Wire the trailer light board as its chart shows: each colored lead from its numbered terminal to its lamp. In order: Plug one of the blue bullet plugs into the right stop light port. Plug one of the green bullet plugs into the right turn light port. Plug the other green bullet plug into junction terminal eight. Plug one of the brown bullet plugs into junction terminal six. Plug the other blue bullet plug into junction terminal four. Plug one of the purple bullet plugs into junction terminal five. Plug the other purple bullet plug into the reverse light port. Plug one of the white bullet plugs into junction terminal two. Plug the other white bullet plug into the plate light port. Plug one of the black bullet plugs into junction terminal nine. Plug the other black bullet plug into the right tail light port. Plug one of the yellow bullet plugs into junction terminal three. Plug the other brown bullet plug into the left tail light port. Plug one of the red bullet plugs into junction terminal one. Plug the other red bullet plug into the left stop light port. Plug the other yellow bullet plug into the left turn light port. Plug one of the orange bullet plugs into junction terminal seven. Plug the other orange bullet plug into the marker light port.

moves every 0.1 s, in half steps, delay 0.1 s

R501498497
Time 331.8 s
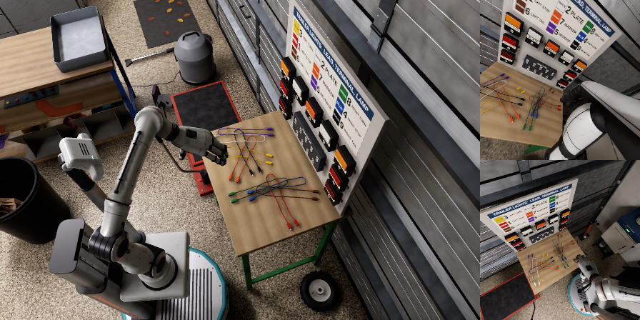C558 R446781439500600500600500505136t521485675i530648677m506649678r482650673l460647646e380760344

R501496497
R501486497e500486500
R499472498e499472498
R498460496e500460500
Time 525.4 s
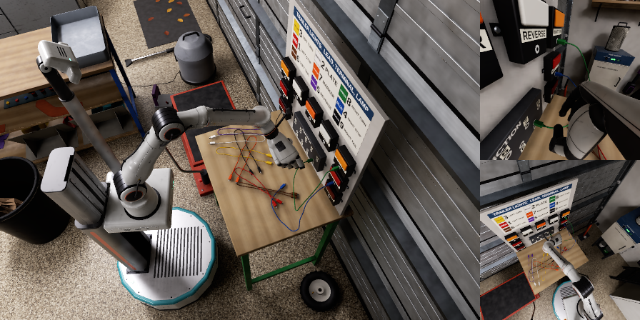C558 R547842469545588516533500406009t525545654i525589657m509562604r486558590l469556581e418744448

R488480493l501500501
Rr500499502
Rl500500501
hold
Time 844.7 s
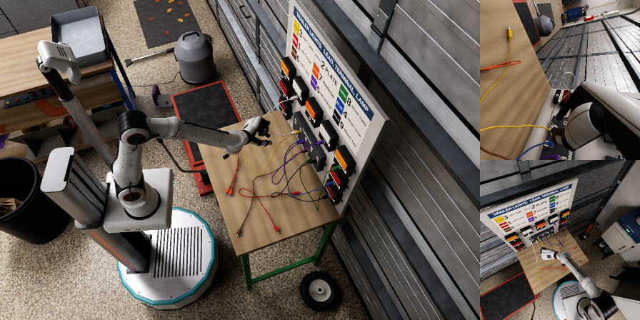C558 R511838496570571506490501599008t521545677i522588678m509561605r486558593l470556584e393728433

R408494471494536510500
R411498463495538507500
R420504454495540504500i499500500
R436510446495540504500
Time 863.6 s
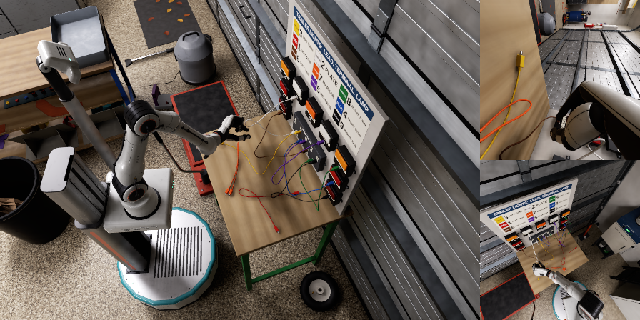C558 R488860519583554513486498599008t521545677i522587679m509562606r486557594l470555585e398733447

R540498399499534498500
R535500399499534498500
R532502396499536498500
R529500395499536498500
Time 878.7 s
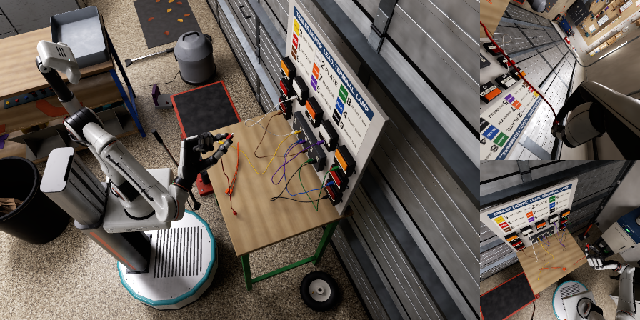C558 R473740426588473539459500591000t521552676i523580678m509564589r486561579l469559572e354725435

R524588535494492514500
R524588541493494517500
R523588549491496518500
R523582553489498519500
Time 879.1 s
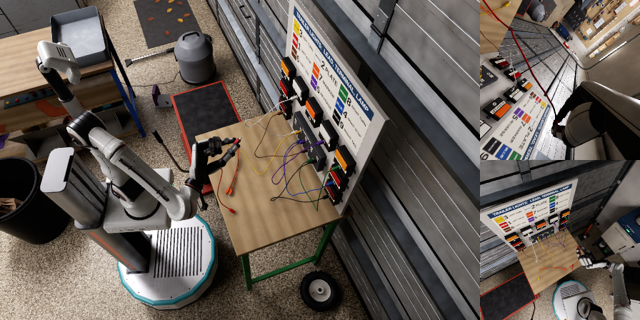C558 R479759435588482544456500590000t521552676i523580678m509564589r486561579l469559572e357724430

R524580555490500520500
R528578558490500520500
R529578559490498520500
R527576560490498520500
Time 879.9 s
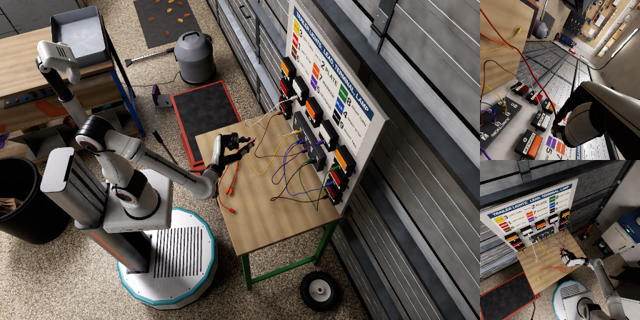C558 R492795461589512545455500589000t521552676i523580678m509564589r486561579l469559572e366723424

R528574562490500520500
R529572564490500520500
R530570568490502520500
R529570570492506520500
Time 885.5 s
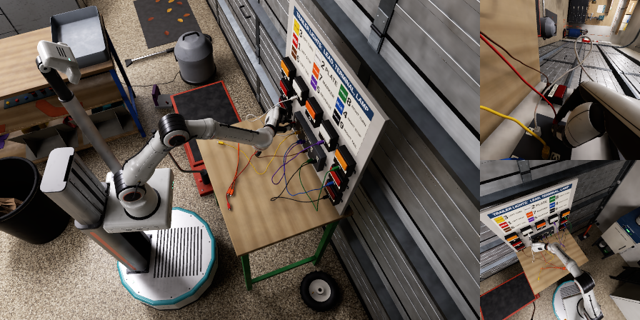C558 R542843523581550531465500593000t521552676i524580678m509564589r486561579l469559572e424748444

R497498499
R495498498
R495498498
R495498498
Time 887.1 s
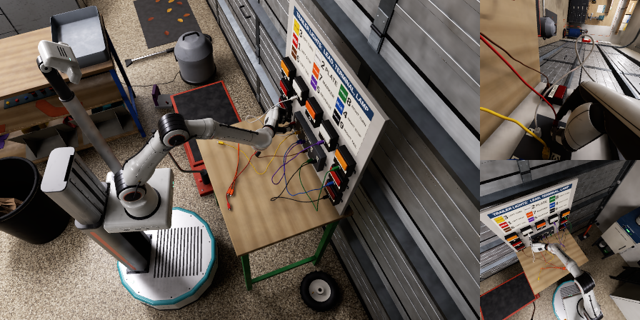C558 R542844523581550531465500594009t521545676i523588678m509563594r486559584l469557576e424748444

Rm500501506r500500505l501500505
Rm500500503r500500503l501500502
Rm500500503r500500503l501500502
Rm499500503l500500502
R485492492m499500503r500499502l500500502
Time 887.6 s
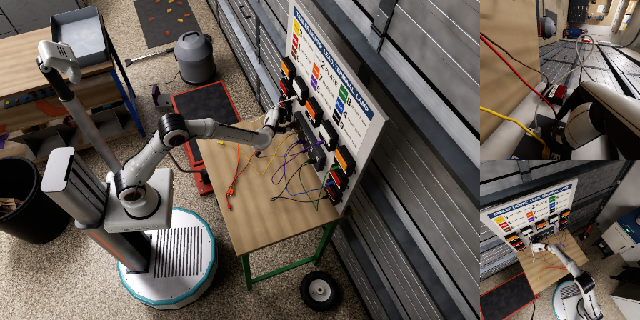C558 R542844523581550531465500594008t521545677i522588679m509562602r486558591l470556582e424748444

R460486482l500499502
R435478467l501499501
R422476453m500500501l501499501
R416478441
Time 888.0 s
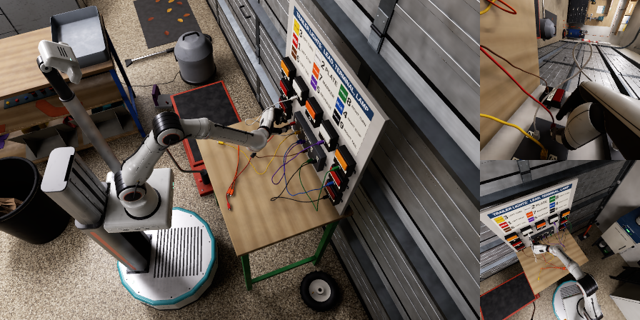C558 R534841519581550531465500594008t521545677i522588679m509562605r486557593l469556584e418742442

R415480434
R416484427499502503500
R420490426496506506500
R429496432494514512500
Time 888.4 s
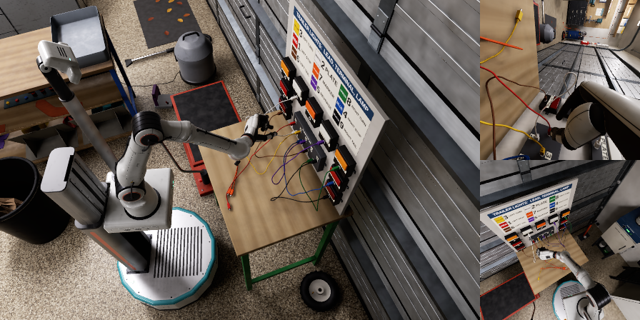C558 R516837505581549531465499594008t521545677i522588679m509562605r486557593l470555585e403732434

R443500446492522520500
R455502457492528524500
R463502465492532524500
R467504469491534522500
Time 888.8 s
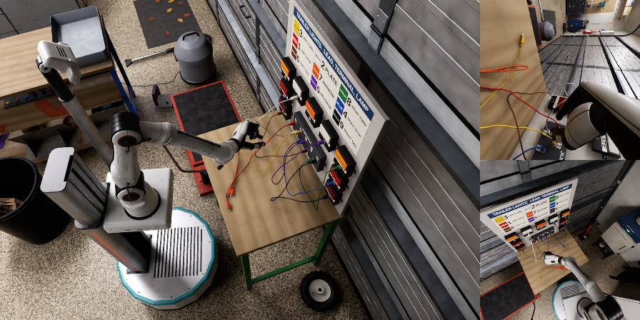C558 R503837493578560517479500598008t521545677i522588679m509562605r486557593l470555585e388726430

R470504470492534520500
R472506469493534517500
R469506468494534514500
R469508468494534514500
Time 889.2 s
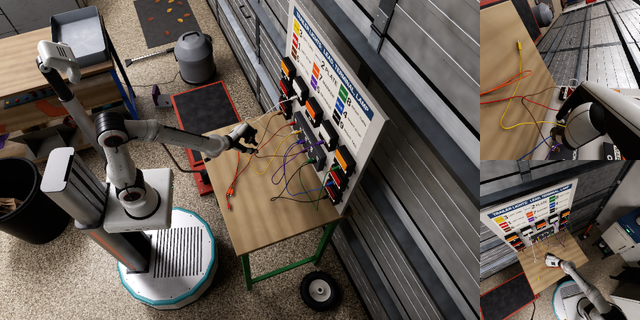C558 R496839485570571494504504600008t521545677i522588679m509562605r486557593l470555585e377724428

R471510467494536514500
R474510468494538510500
R474512468495538507500
R471516467495536507500
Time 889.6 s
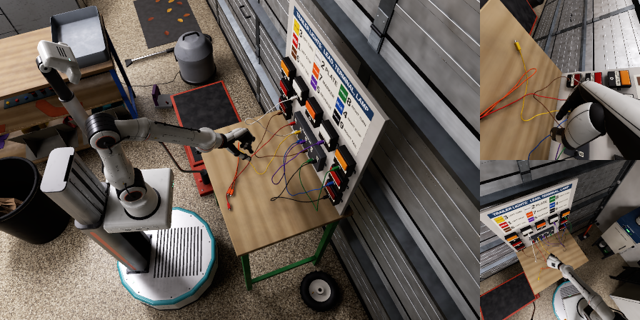C558 R490842477559577474530509595008t521545677i522588679m509562605r486557593l470555585e371723427

R473514467495536504500
R475516466495538503500
R477516467495538503500
R477518467494538501500i501500500
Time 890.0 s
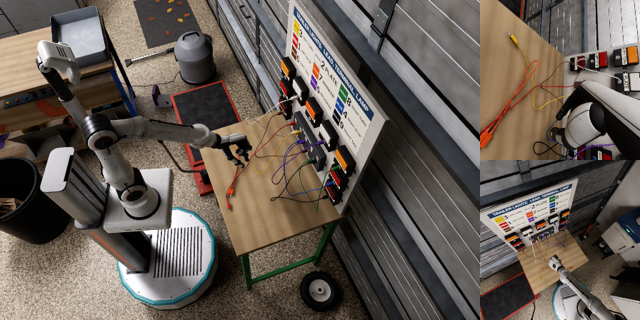C558 R483845469546578457555514583008t521545677i522588679m509562605r486557593l470555585e369723426

R476518465492538497500
R476520465493536495500
R476522465492536493500
R478522464489536492500i499500500
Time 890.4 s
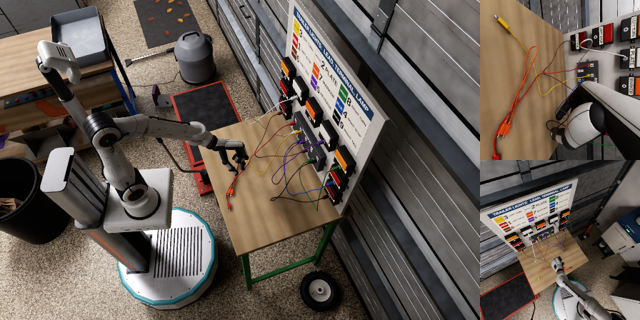C558 R477849461532575443576515563008t521545677i523588679m509562605r486557593l470555585e371723428

R481522465489534490500
R481524465489534487500
R478526464488534484500
R478530464485532483500
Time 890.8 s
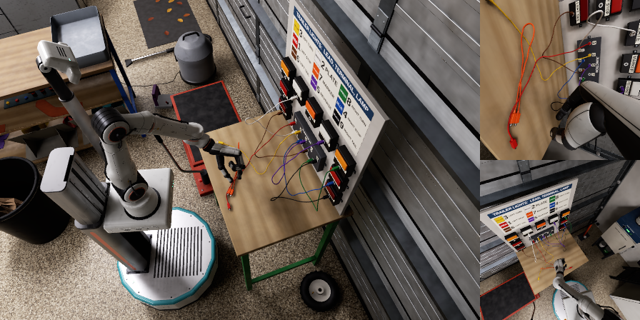C558 R472854452521569431591512540008t521545677i522588679m509562605r486557593l470555585e377725434

R481530465485528483500
R481532465483524484500
R478538464481522485500
R479546466482516491500
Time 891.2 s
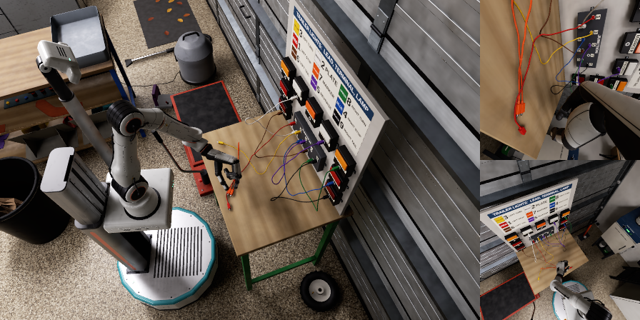C558 R467859444514560421598502519008t521545677i522588679m509562605r486557593l470555585e387729446

R484552472484508499500
R490552480489504501500
R496546491496502502500
R496530497
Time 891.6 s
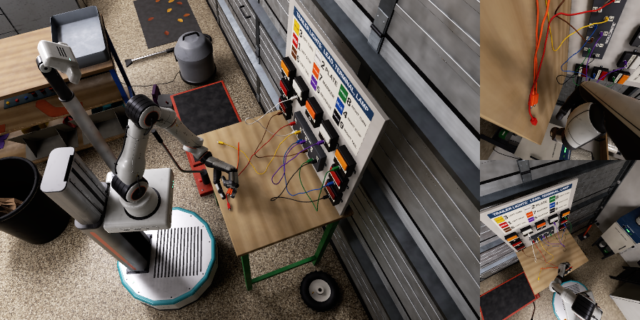C558 R464870438509550414599500510008t521545677i522588679m509562605r486557593l470555585e398737459

R498512496500500500500
R498502496
hold
hold
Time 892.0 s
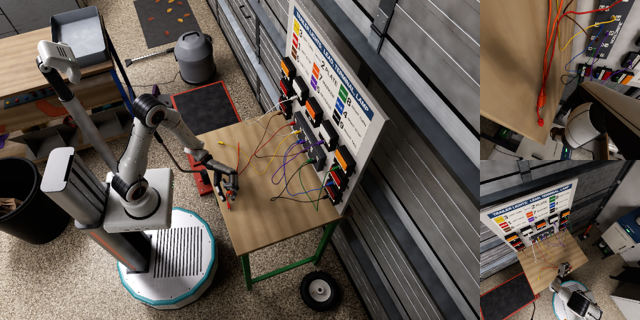C558 R464874438508550414600500510008t521545677i522588679m509562605r486557593l470555585e401740462

R497510495
R496522491500498500500
R494526487
R495526489
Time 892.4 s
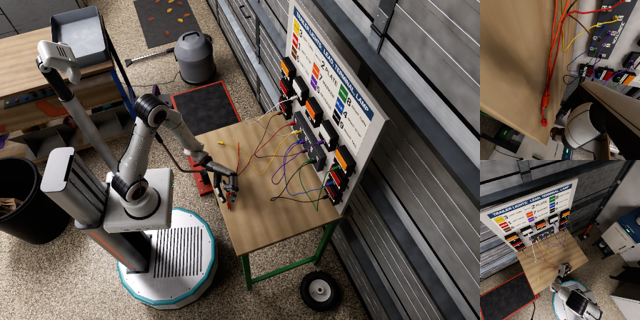C558 R463877437509550414599500511008t521545677i522588679m509562605r486557593l470555585e403741463

R496524491
R497520495503498501500
R498516496
R498512496500500500500
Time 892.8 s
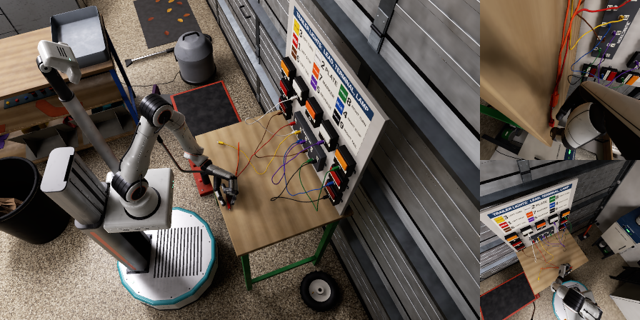C558 R463882435509550414599500511008t521545677i522588679m509562605r486557593l470555585e406744466

R499510498
R497508499
hold
hold
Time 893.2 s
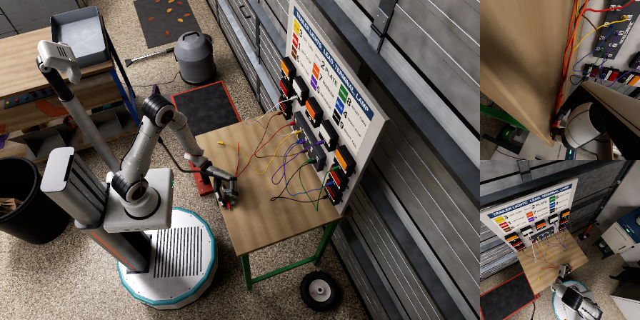C558 R462884435509550414599500511008t521545677i522588679m509562605r486557593l470555585e408747467

hold
R499500498t500506500i500493500
R499502498
Rt500506500i500493500
Rt500506499i501492499
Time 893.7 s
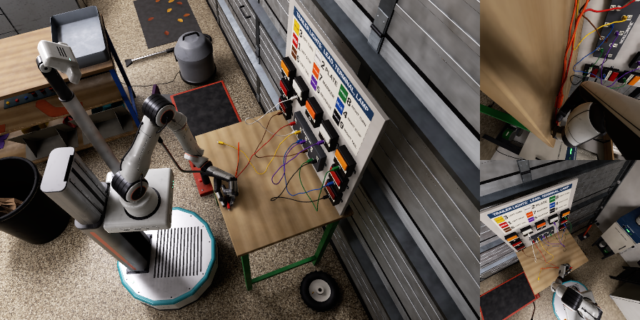C558 R462885435509550414599500511001t521550677i522583679m509562605r486557593l470555585e408747468

R499500498t501505498i501493498
Rt502512496i503485495m500500496r500501497l500501497
Rt503520493i504479491r500500496l501500496
Rt502522492i504478491m500500495r500500496l501501496
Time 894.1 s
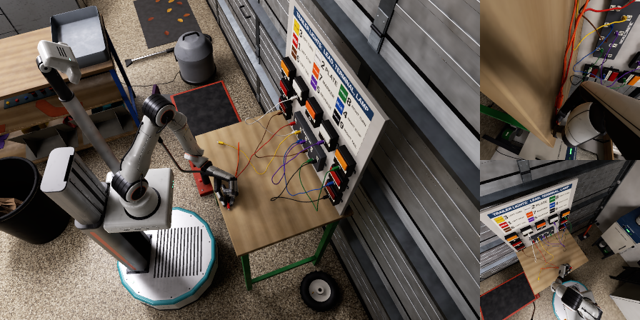C558 R462885436509550414599500511000t521552677i523581679m509562603r486557592l470556583e408747468

Ri504477491m500500495r500500496l501501496
Rt502521493r500500496l501501496
R499498498m500500496r500501496
R502480499m500500496r500501496l500501497
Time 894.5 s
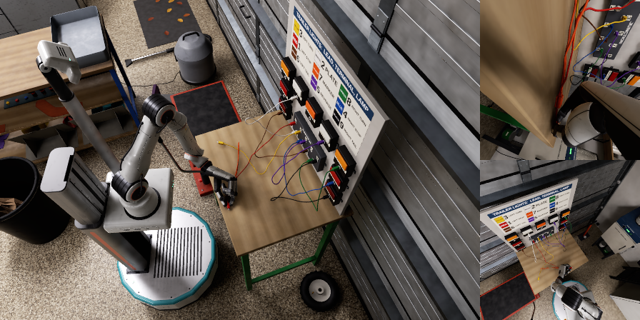C558 R462885436509550414599500511000t521552676i523580679m509562598r486557587l470557578e408747468

R504458503t502518494i503480493m500500496r499501496l500501497
R504434505t502512497i502487496m500500496r499501496l500501497
R505418506t501510497i501488496m500500496r499501496l500501497
R507404510504500498500m500501496
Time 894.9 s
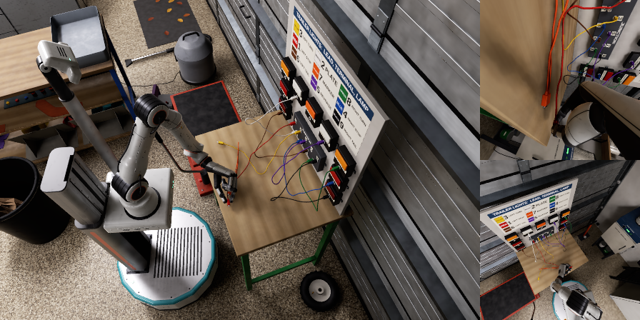C558 R463874437510550414599500511000t521552677i523581679m509563593r486558582l470558574e403741462

R505396515506498495500t502513496i502486495m500501497r500502498l500501498
R504398522513494494500t502516495i503484494m500501498r500502499l500501499
R503406530517490494500t502519494i503481493r500502499
R500414538521482499500t503521493i504479492r499502499
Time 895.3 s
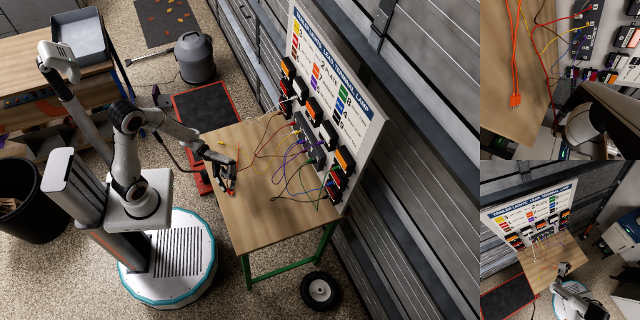C558 R465853442515557419599496515000t521552677i523580678m509564590r486560580l469559572e386728446

R500422547520476504500t503522493i504478492
R498434552517470507500
R497446553513468509500
R496454555511466508500
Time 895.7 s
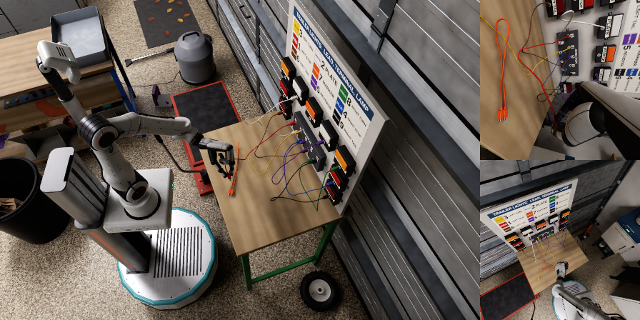C558 R466838453528567432594496534000t521553676i524581679m509564589r485561579l469560572e368723426

R497462559509466509500
R496468562508464507500
R496472562505464506500
R496476562503464507500
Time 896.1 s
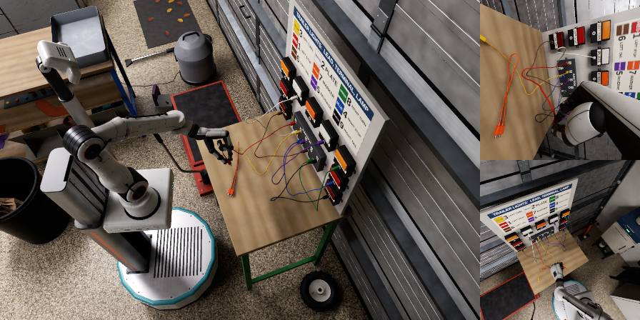C558 R465830467540572444582498557000t521553676i524581679m509564589r485561579l469560572e358724415

R497476563503462507500
R497480563503462505500
R497482563502464504500
R498486565501464502500
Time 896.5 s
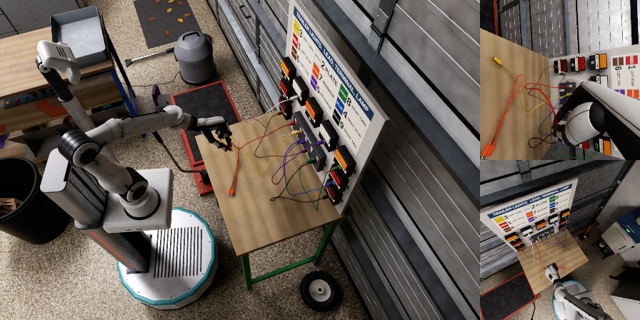C558 R465825482551574457563501577000t521553676i524581679m509564589r485561579l469560572e355725411

R499488567501462502500
R502490568500462500500
R502494568502462499500t504520493i502477491
R502498568502462499500
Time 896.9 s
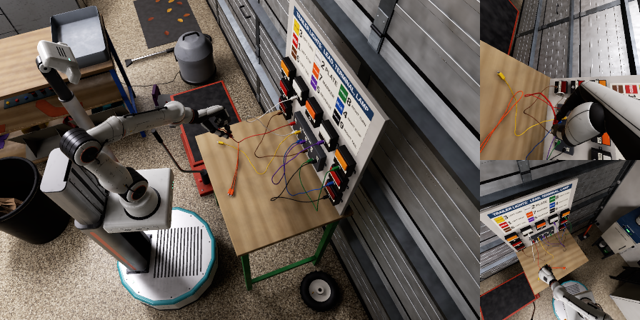C558 R466822498561574471540503592000t521553676i524581679m509564589r485561579l469560572e356725413

R503500570499462498500
R503504572500462496500
R506508573502462495500
R510512571502462495500
